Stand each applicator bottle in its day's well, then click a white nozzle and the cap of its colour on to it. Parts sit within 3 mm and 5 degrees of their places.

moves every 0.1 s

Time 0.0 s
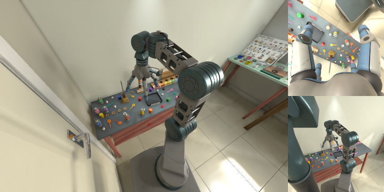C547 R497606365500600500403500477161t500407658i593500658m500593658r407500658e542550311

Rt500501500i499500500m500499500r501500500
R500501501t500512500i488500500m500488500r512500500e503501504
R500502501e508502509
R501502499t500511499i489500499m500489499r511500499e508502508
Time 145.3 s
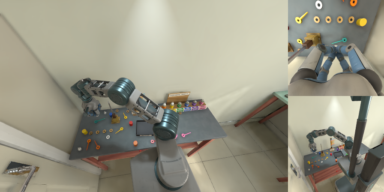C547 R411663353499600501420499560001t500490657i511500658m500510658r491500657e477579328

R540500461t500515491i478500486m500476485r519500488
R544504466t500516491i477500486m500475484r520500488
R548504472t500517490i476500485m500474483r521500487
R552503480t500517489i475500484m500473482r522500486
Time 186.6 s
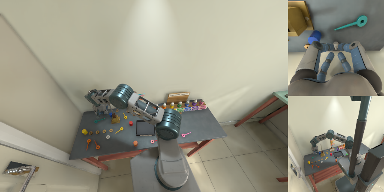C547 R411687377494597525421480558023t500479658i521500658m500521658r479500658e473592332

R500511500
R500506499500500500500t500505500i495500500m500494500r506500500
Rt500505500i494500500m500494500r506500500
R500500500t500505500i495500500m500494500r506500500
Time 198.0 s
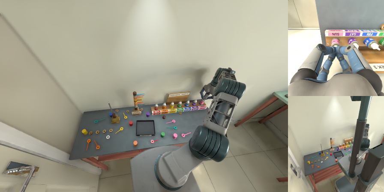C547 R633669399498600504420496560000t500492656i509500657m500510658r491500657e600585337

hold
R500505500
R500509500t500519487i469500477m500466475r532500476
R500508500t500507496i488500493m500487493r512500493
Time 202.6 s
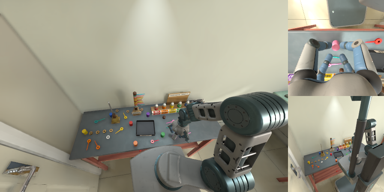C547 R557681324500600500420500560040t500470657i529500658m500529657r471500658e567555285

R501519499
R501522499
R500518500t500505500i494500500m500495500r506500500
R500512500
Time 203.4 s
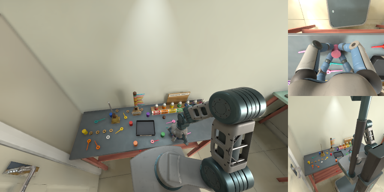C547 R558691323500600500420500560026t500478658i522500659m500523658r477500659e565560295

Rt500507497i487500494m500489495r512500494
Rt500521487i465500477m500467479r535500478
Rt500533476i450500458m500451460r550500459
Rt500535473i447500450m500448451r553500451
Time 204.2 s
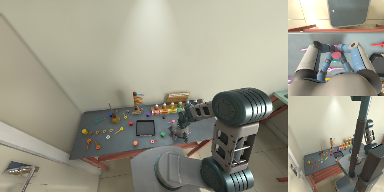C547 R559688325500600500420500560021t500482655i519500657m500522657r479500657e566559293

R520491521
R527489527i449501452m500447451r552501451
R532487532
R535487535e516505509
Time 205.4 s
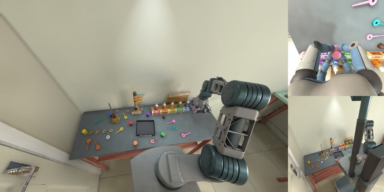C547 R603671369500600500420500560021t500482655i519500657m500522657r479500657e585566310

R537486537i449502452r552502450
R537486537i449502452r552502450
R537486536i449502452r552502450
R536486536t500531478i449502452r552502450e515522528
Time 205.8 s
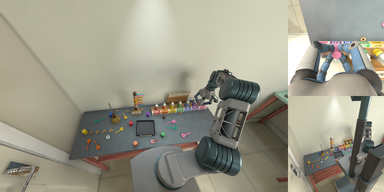C547 R619665385500600500420500560021t500482655i519500657m500522657r479500657e592572321

R534487535i449502452r552502450e514525528
R531488531i449502452m499447450r552502450
R525490526i449502452r552502450
R519493520i449502452m499447449r552502450
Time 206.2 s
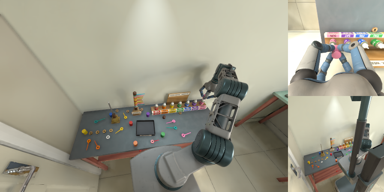C547 R631660397500600500420500560021t500482655i519500657m500522657r479500657e597582333

R511498512i449502452m499447449r552502450
R505503505i449502452m499447449r552502450
R501503501t500531479i449502453r552502450
Ri449503452m499447449r552502450
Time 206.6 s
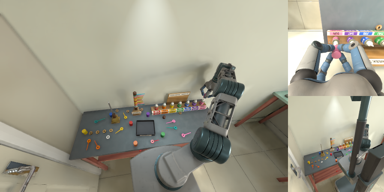C547 R633660399500600500420500560021t500482655i519500657m500522657r479500657e598585337

Ri449503453m499447449r552502450
Ri449503453m499447449r552503450
Ri449503453m499447449r552503450
Rt500530479i449503453m499447449r552503450
R500501500i449503452m499447448r552503449
R501507500i449503452m499447448r552503449
R501514499i449503452m499447448r552503449
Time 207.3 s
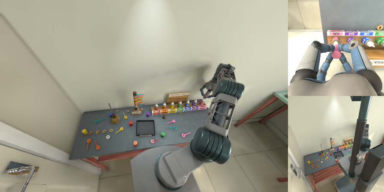C547 R634662399500600500420500560021t500482655i519500657m500522657r480500657e598586337

R501517499i449503453m499447449r552503450
R500516500t500530480i449503453r552503450
R499513500i449503453m499447448r552503449
R499511500i449503453m499447448r552503450
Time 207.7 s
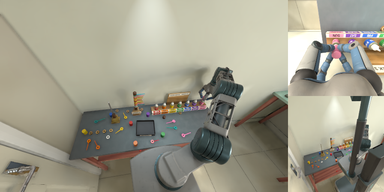C547 R634669399500600500420500560021t500482655i519500657m500522657r480500657e599588337

R500509500i449503453m499447448r552503449
R500508500i449503453m499447448r553503449
R500509500i449503453m499447448r553503449
R500510500i449503453m499447448r552503450
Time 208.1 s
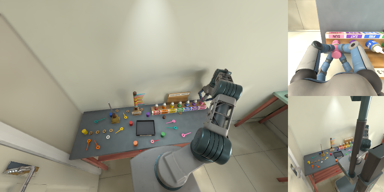C547 R634672399500600501420500560021t500482655i519500657m500522657r480500657e600589338

R500513500t500529480i449503453m499447448r552503450
R500516500i450503453m499447448r552503451
R500516500t500533475i449500452m500449453r552500452
hold
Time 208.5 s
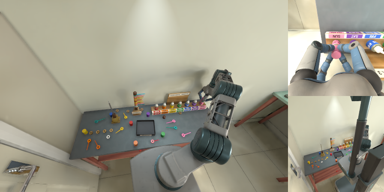C547 R634672400500600502420499560021t500482655i519500657m500522657r480500657e600589338

R500509500
R500502499
R500496500
R500492499
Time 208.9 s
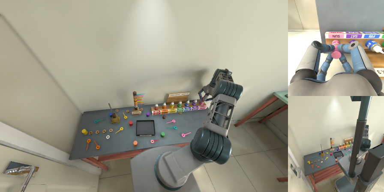C547 R633671399500600500420500560021t500482655i519500657m500522657r479500657e599589337

R500491500e500501499
R500494500e500502499
R501497499e500499501
Re500499501
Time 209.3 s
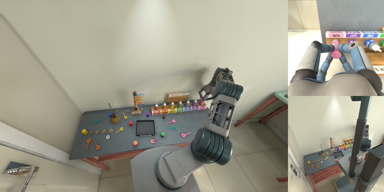C547 R634669399500600500420500560021t500482655i519500657m500522657r479500657e599589337

hold
hold
R500500500
R500503500
R500507500
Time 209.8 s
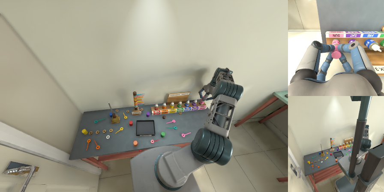C547 R634670399500600501420500560021t500482655i519500657m500522657r479500657e600589337

R500509499t500518489i469500480m500469481r531500480
R500507499t500499500i501500500m500499500r501500500
Rt500498500i502500500m500502500r498500500
R500502500t500497500i504500500m500504500r496500500
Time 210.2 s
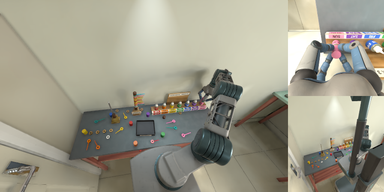C547 R634672399500600501420500560026t500479656i522500657m500524658r477500658e600589337

Rt500497499m500504499r496500499
hold
Rm500501500
Rt500499501i503500500r498500500
Rt500498502i504500500
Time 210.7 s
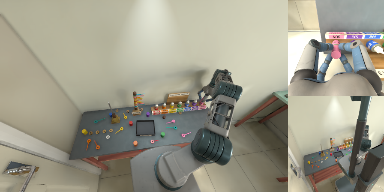C547 R634673399500600500420500560033t500476655i525500657m500528657r473500657e600590337

Rt500497502
Rt500497501
R500498500t500496501i502500500m500502500r498500500
R500494500
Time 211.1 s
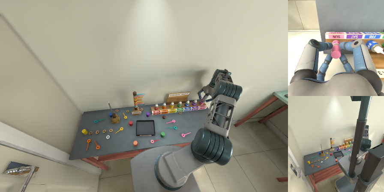C547 R634672399500600500420500560037t500473657i528500657m500528657r472500657e600590337

R500488500
R500483500i501500500
R498481499
R494482497
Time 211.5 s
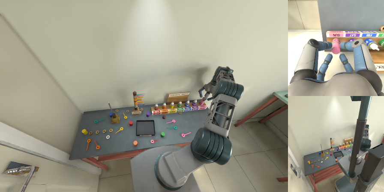C547 R633666399500600500420500560040t500471657i529500657m500530657r471500657e599587336

R487486494
R479488490
R471492485
R463497480
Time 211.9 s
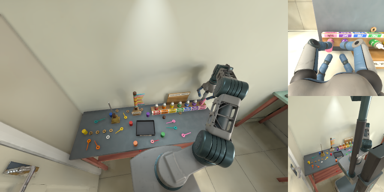C547 R625661395501600500420500560040t500471657i529500657m500530657r471500657e595579331

R457502476e483479474
R455504473499501501500
R455506470499504501500
R456508469500507501500
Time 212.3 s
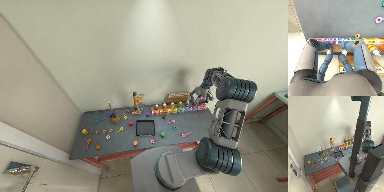C547 R606663383501600500422500562040t500471657i529500657m500530657r471500657e587570320

R458508468500510501500
R459508466499512501500
R459509466499514500500
R460509465500515500500
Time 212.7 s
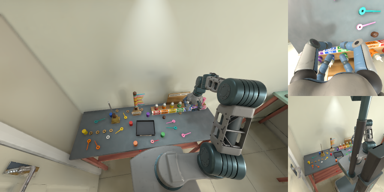C547 R588667369501600500434500575040t500471657i529500657m500530657r471500657e579562309

R460508465500515501500e486491476
R460508465499515501500e486493477
R459507465499515501500
R459506466500515501500
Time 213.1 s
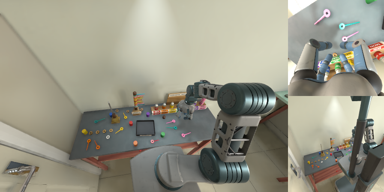C547 R571670354501600500452500588040t500471657i529500657m500530657r471500657e573558299

R458504467500514501500
R458502467499513501500
R457501468499511500500
R457501468499507500500
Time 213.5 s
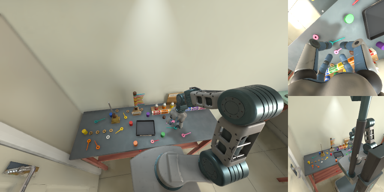C547 R553671339501600500470500595040t500471657i529500657m500530657r471500657e567554291

R459504470499504501500e488499488
R463509474
R471514479
R481519487
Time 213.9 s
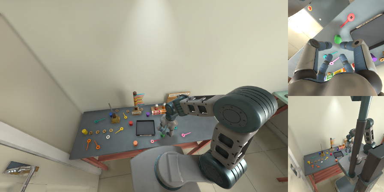C547 R538675328500600500473500596040t500471657i530500657m500530657r471500657e561554288

R490518493
R496513498
R499508500
hold
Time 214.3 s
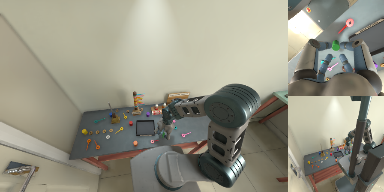C547 R535681326500600499473501596040t500471657i530500657m500530657r471500657e558556292

hold
hold
R500509500
R500519499
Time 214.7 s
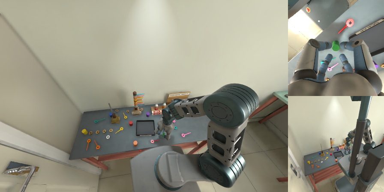C547 R535682326500600500473500596040t500471657i530500657m500530657r471500657e557557294

R500522499
R500519499t500505500i496500500m500496500r504500500
R500512500501500500500
R500506500t500505500i496500500m500496500
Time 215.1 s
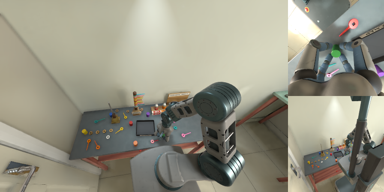C547 R535690326500600500473500596034t500475657i527500657m500527657r473500657e553561299

R500502500t500505500i495500500m500496500r504500500
Rt500505500m500496500r504500500
Rt500505500i495500500m500496500r504500500
Rt500501500i495500500m500501500r504500500
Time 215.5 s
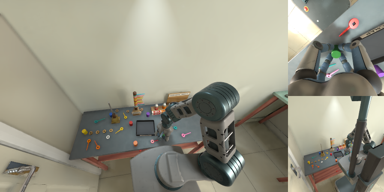C547 R535691326500600500473500596026t500479658i522500657m500524658r477500657e553561300

Rt500499500i498500500m500501500r499500500
Rt500516492i479500489m500477489r521500489
Rt500530481i460500470m500457471r541500471
R500497500t500538471i450500452m500448453r551500453
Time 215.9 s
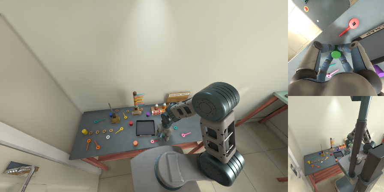C547 R535691326500600500473500596021t500482656i519500657m500522657r479500656e553561299

R501493501i451500454r550500454
R505490506t500536473
R510490513
R515489522500497500500
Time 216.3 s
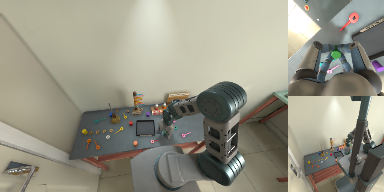C547 R538687330500600500473500596021t500482656i519500656m500522657r479500656e556559298

R519487529500493500500
R524484535500490500500e515500505
R527483539500488499500e514502508
R528482540500487499500e514501510
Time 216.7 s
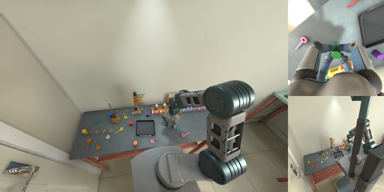C547 R548680345500600500458500591020t500482656i519500656m500522657r479500656e562559301

R528482542500485500500e514502512
R528482542500484500500
R529482540500484499500
R528482541501484499500
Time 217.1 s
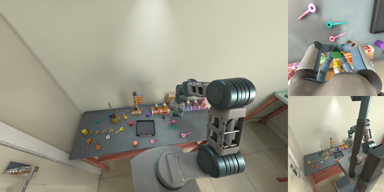C547 R560672363500600499438500579020t500482656i519500656m500522657r479500656e568560307

R528482541501485500500
R528482541500486500500
R527482540500487499500
R525483538501489499500
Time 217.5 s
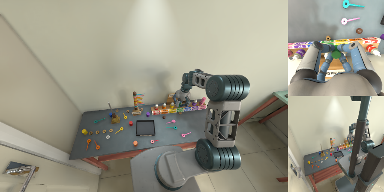C547 R572664380500600499423500564020t500482656i519500656m500522657r479500656e572563316

R523485533501492500500
R519489527
R515492521
R508497513
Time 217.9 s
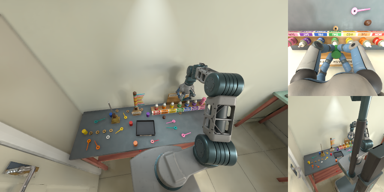C547 R580659391499600500420500560020t500482656i519500656m500522657r479500656e575566324

R503503505
Rt500535474
hold
hold
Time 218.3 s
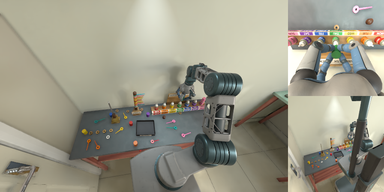C547 R580660392500600500420500560020t500482656i519500656m500522657r479500656e575567325

R500507499e501504500
R501514499e502508502
R502518499
R501517499
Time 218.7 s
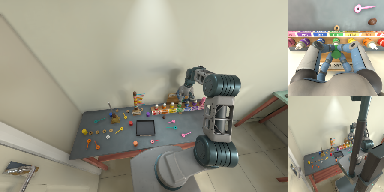C547 R580666391500600500420500560020t500482656i519500656m500522657r479500656e576569326

R500514499
R500510500
R500509500
R500509500
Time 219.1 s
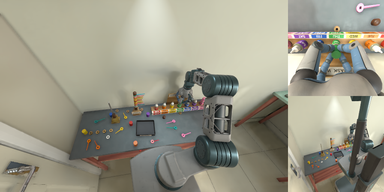C547 R580671391500600500420500560020t500482656i519500656m500522657r479500656e576571328

R500509500
R500510500
R500513500
R500516500t500536473
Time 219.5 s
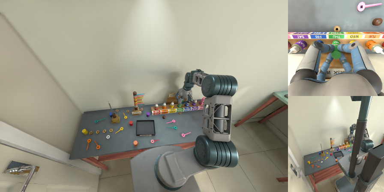C547 R581672392500600501420499560020t500482656i519500656m500521656r480500656e576572329

R500516500
R500515500
R500509500
R500502499
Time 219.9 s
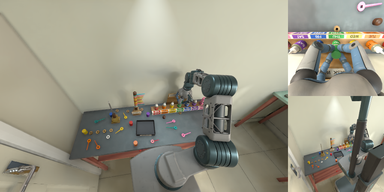C547 R580672392500600501420499560020t500482656i519500656m500521656r479500656e576572329

R500496500
R500492500
R500491500
R500494500
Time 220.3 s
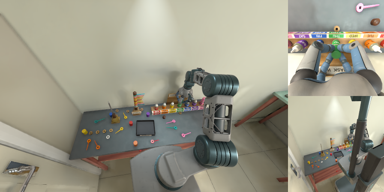C547 R580669391500600500420500560020t500482656i519500656m500522656r479500656e576570328

R500497500
hold
hold
hold
R500505500
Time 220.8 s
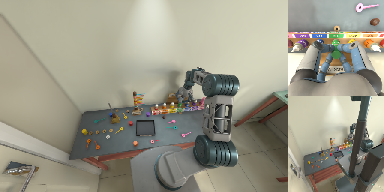C547 R580669391500600500420500560020t500482656i519500656m500522656r479500656e576570327

R500509500t500528481i460500468m500458468r541500469
R500508500t500510495i484500492m500484492r516500492
R500505500t500499500i501500500m500501500r499500500
Rt500497500i503500500m500503500r497500500
